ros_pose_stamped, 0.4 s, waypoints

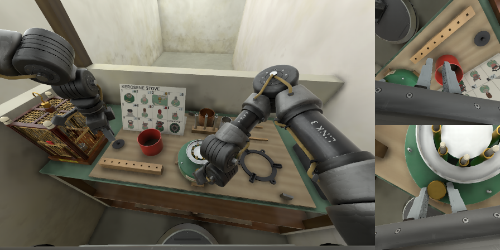R 379 -58 96, 36 23 -90, 54 -84 0, 35. L 439 290 285, -1 0 -100, 87 49 -1, 20. Base. Head 0 45. Camera 132 -1 651, 70 0 -71, 0 -100 0
right_pose: {position: {x: 0.3786, y: -0.0576, z: 0.0965}, orientation: {x: -0.936, y: -0.274, z: -0.210, w: 0.062}}
right_gripper: {position: 0.0355}
left_pose: {position: {x: 0.4390, y: 0.2896, z: 0.2848}, orientation: {x: -0.507, y: -0.862, z: 0.003, w: 0.001}}
left_gripper: {position: 0.0196}
base: {forward: 0.0000, left: 0.0000, turn_left: 0.000}
head: {pan: -0.002, tilt: 0.789}

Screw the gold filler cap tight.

right_pose: {position: {x: 0.3767, y: -0.0551, z: 0.0964}, orientation: {x: -0.969, y: -0.118, z: -0.216, w: 0.023}}
right_gripper: {position: 0.0010}
left_pose: {position: {x: 0.4384, y: 0.2904, z: 0.2847}, orientation: {x: -0.505, y: -0.863, z: -0.001, w: 0.000}}
base: {forward: -0.0001, left: 0.0000, turn_left: 0.000}
